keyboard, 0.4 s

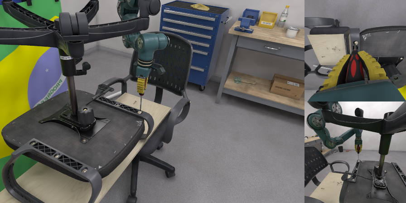R -11 527 896, -5 100 5, -23 4 -97, 14. Base. Camera 1425, 4 55 84, 100 -7 0

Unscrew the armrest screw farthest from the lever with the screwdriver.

> x10
